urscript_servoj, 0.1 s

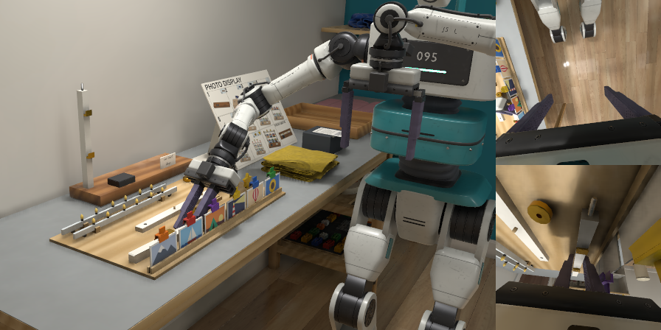R joints 17 56 -30 99 -150 48 -141, 584 -394 28, 71 -4 -70, 6 100 0, 24. L joints 103 11 -85 85 102 -98 76, 440 -5 262, 0 0 -100, 0 100 0, 128. Torso joints 342. Base. Camera 1504 334 574, -81 -49 -31, -53 85 3
servoj([0.3002, 0.9750, -0.5299, 1.7301, -2.6192, 0.8329, -2.4688]) # right
rq_move(207) # right
servoj([1.7931, 0.1841, -1.4912, 1.4910, 1.7805, -1.7060, 1.3305]) # left
rq_move(0) # left
set_torso([0.342])
set_base([0.000, 0.000, 0.0000])

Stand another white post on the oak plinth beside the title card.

servoj([0.3058, 0.9691, -0.5332, 1.7207, -2.6204, 0.8293, -2.4730]) # right
rq_move(255) # right
